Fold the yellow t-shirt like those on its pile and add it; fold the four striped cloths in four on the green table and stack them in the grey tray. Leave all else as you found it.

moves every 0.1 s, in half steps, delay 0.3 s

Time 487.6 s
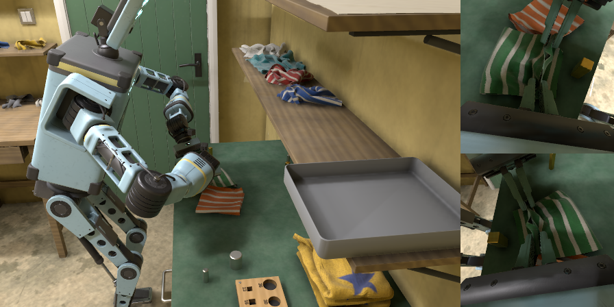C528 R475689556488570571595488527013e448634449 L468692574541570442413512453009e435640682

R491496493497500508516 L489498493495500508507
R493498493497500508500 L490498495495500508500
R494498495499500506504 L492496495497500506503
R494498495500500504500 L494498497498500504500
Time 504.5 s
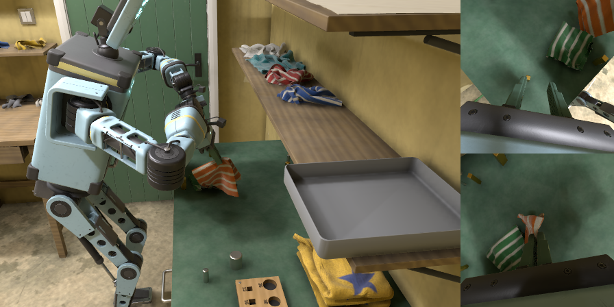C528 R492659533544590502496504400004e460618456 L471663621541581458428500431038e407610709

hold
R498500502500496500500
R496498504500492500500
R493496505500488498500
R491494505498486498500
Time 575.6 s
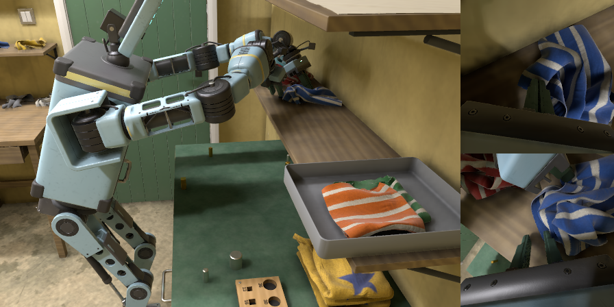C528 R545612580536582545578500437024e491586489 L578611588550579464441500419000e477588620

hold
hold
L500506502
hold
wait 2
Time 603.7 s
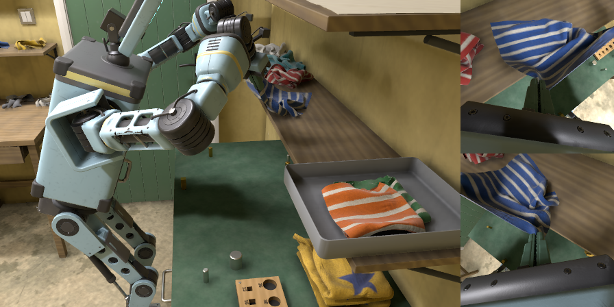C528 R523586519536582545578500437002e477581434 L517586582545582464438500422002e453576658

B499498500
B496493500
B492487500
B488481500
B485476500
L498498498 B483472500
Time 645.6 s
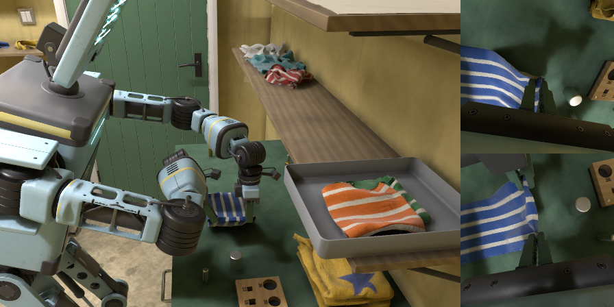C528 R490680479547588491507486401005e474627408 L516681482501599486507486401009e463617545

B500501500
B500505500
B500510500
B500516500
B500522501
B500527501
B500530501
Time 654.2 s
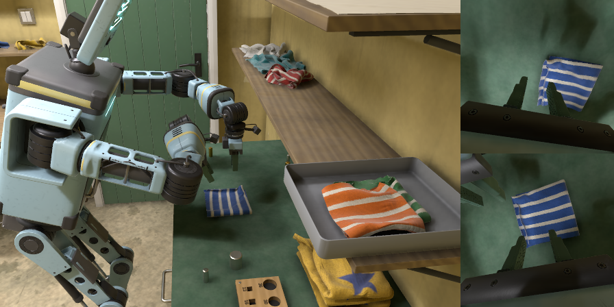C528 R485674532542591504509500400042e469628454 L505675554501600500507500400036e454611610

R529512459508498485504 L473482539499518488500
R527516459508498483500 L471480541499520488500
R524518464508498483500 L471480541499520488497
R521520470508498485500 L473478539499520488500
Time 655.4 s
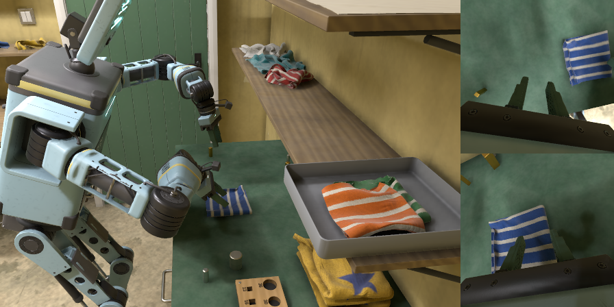C528 R498686513565574515512510401046e462633429 L488661577528596490469499405032e431604644

R502514498e517468510 L491488511498506496500
R502508498e513474508 L495494508498504498500
Re506490505
L498500500
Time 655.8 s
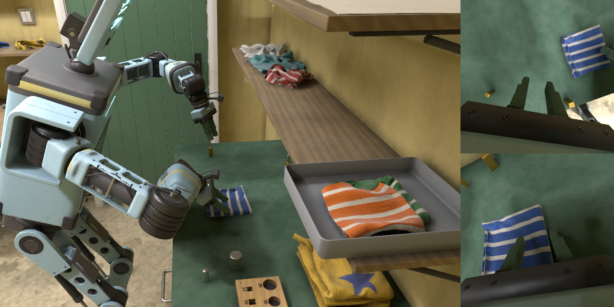C528 R499691512569571517513512402046e462633428 L484657582533593485460500408030e421603652

hold
hold
R500504498500502500500e504494502
R500508498e507486507
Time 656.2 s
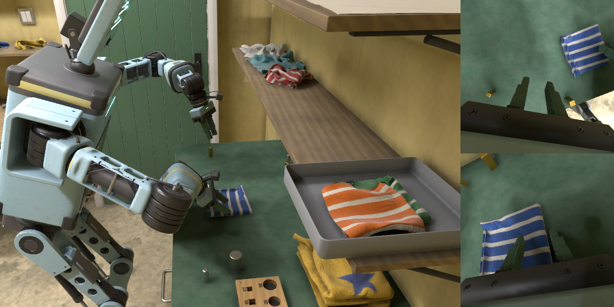C528 R500692512569571517513512402046e464630429 L484656582534593484459500409030e419603653

R500514500e511478511
R500516498e514472516
R500516496e512474515
R500510498e509482511
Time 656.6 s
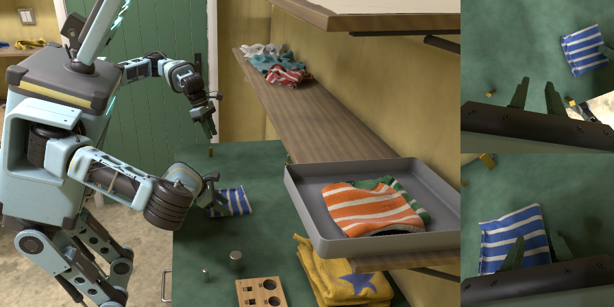C528 R500693512569570517512512401046e465629430 L484656582534593484459500409030e419603653

R500504498e505490507
R498504500500500500500e502498502
Re500498502
hold
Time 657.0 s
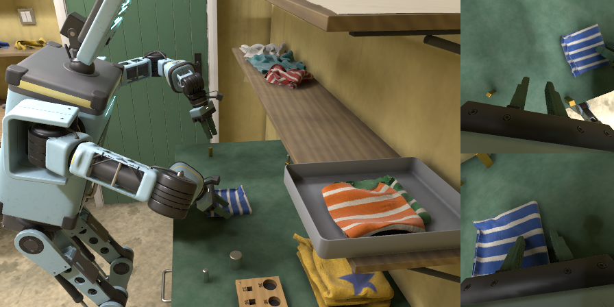C528 R500695512569570517512512401046e467624433 L484656582534593484459500409030e419603653

hold
R500502500
R500504500
R500506500
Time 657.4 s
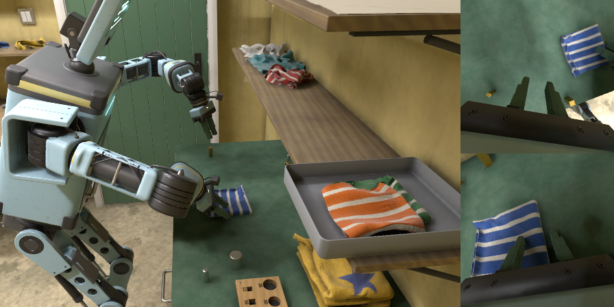C528 R500696511569570517512512401046e467623433 L484656582534593484459500409030e419603653

R500506500
R500506500
R500506500
R500506500
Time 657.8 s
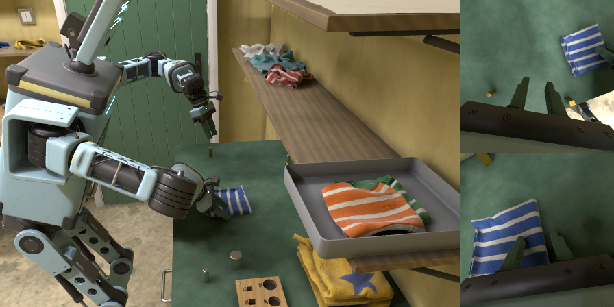C528 R500697511569570517512512401046e467624433 L484656582534593484459500409030e419603653

hold
hold
R500506500502500502496
R500506502
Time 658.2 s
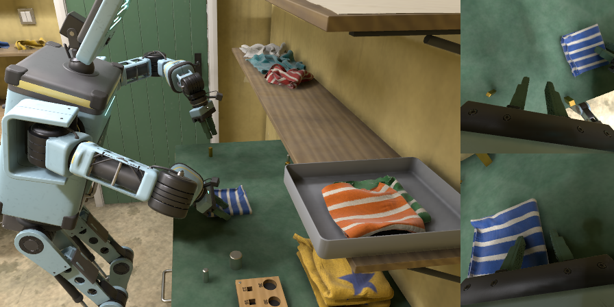C528 R500697511570570517512512401046e467624434 L484656582534593484459500409030e419603653

R499506506504500502493
R499504508
R499504512504498500494
R499504512506498501500
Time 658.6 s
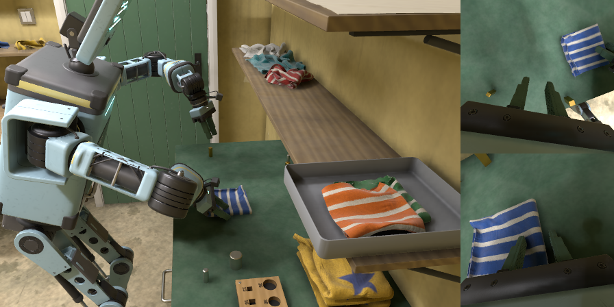C528 R500697511570570516511512401038e467624433 L484656582534593484459500409030e419603653

R499504510506498503495
R499504510
R499504510506500501494
R499504510506500501500
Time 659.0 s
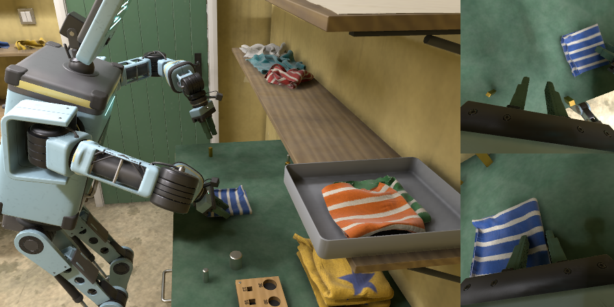C528 R500697512570570518511514402028e468622435 L484656582534593484459500409030e419603653

R499504510506498503495
R499504508
R499504508504498500494
R499504510504498500500
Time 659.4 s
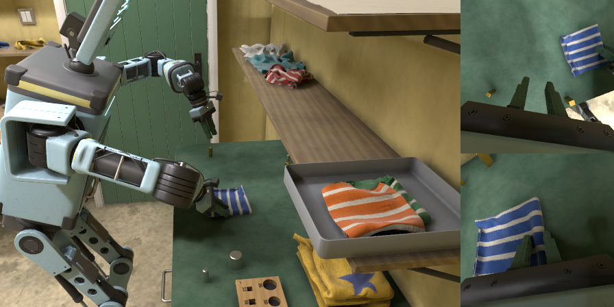C528 R499697513569569519511516402018e469620437 L484656582534593484459500409030e419603653

R501502510504500502496
R501502508
R501504506502500500495
R502504504500498500495
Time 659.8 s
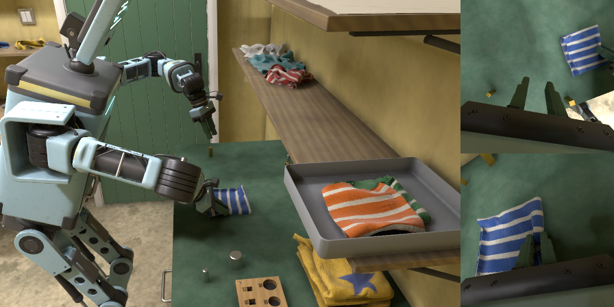C528 R499697515569569521511518402011e470617438 L484656582534593484459500409030e419603653

R500504502500498500495
R500504502500500500495
hold
hold
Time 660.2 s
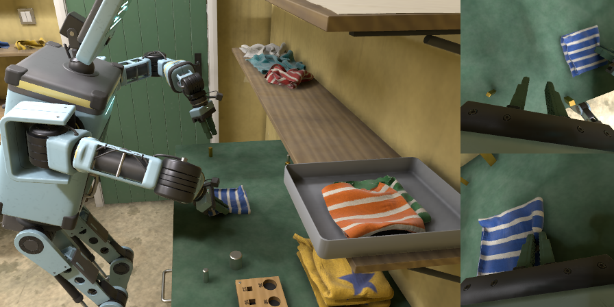C528 R499697515569569521512519402009e470618439 L484656582534593484459500409030e419603653

R500500500e503488508
Re507478513
R502500500
hold
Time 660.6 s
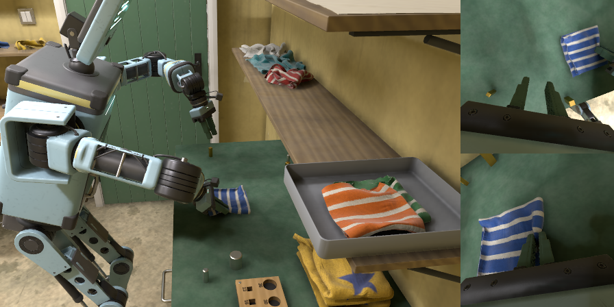C528 R499697515569569521511519402009e470618439 L484656582534593484459500409030e419603653

R500498500
R500498500
hold
hold
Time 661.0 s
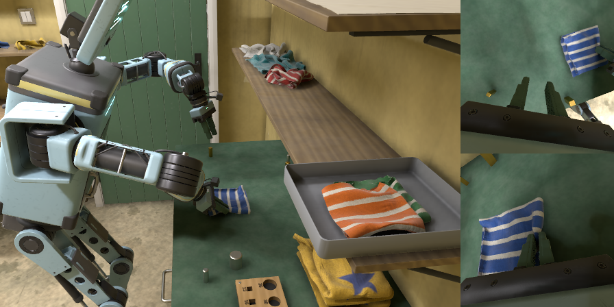C528 R499697515569569521511519402008e471615441 L484656582534593484459500409030e419603653

R502494500
R502488502
R500484504e502484502
R500478504e504478502
R500472504e502478498
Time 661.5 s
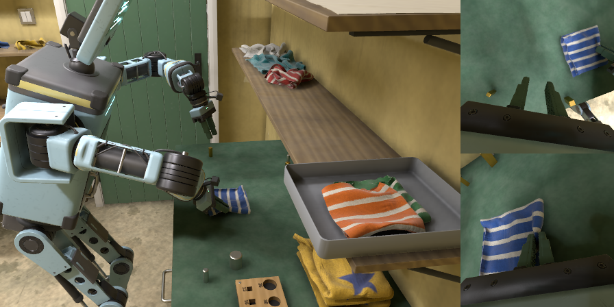C528 R499696515569569521511519402008e471615440 L484656582534593484459500409030e419603653

R499470506500498500500e502478498
R499464508
R499468510
R499466510498500500500
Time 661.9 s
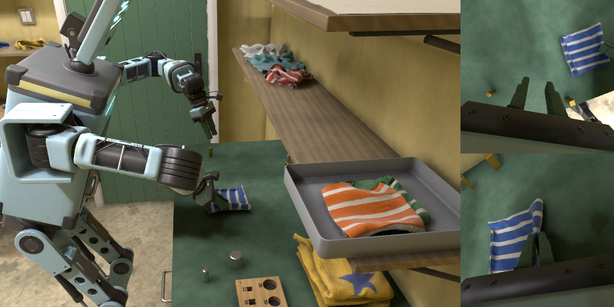C528 R499690516569569522512519403008e471611441 L484656582534593484459500409030e419603653

R499468510496500500500
R499466512496500500500e502474514
R497468512496500500500e502474516
R496468514496500500500e502474518
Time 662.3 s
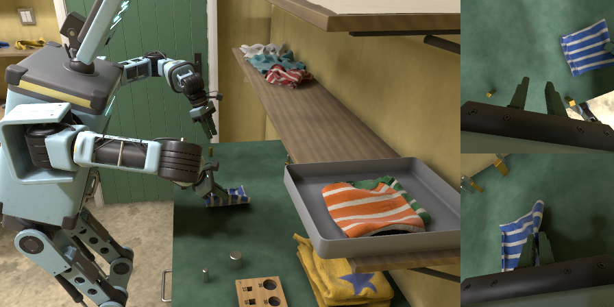C528 R499683519569569522512518402008e472606441 L484656582534593484459500409030e419603653

R496470514494500499500e502476518
R498474514e502480516
R497480512496500500500
R497484510
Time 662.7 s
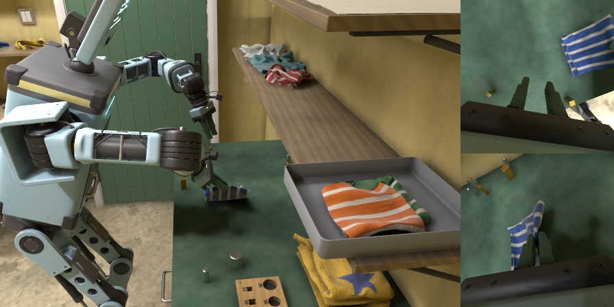C528 R498676521569570519512515402008e472600444 L484656582534593484459500409030e419603653

R499486506
hold
hold
hold
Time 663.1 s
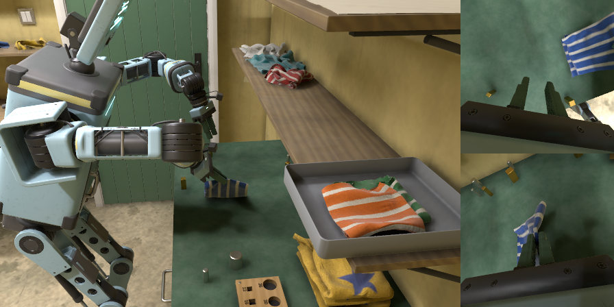C528 R497671524569570518512513402008e473597447 L484656582534593484459500409030e419603653

R500500502
hold
R500500500
hold
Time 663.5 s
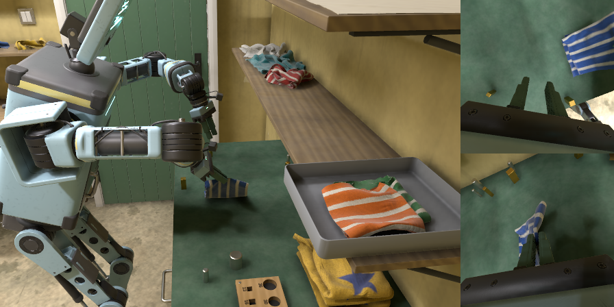C528 R498671524569570518512513402008e472596447 L484656582534593484459500409030e419603653

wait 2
R498490502498500500500 L500494500
R497480506496500500500 L500488502500500498500
R495468509494500497500 L498480502498500496500
R493458509494500497500e496466516 L498474502
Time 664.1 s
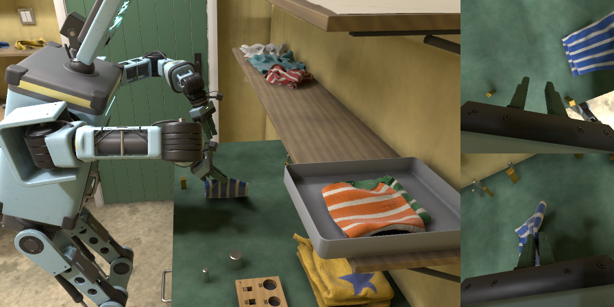C528 R498671524569570517512512402008e473596447 L484656582534593484459500409030e419603653

R493444511492500497500e496456518 L498466504498498496500
R493434509490502497500e494452515 L498460504499498494500
R492432503492502497500e491452507 L498460504498500496500
R494424499494500497500e486444496 L500452504497500494500
